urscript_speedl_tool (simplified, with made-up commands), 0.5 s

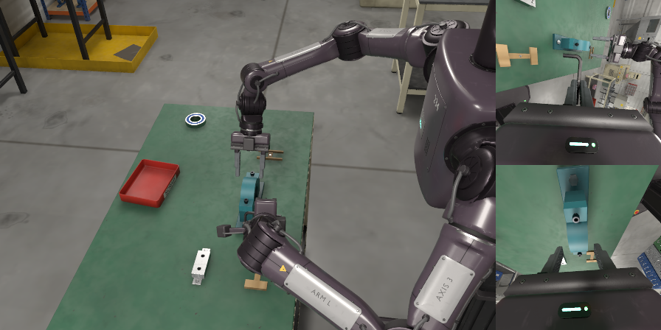R -33 942 1045, -7 89 -45, 99 0 -15, 60. L 10 836 774, 3 58 81, 7 -81 58, 6. Base. Camera 1076, -3 66 75, 100 4 0

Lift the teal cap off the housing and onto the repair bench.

right: speedl(in_tool([0.001, -0.001, 0.063, -0.01, 0.00, 0.02]), a=5)
right: rq_move(209)
left: speedl(in_tool([0.000, 0.000, 0.000, 0.00, 0.00, 0.00]), a=5)
left: rq_move(255)
set_base([0.000, 0.000, 0.000])
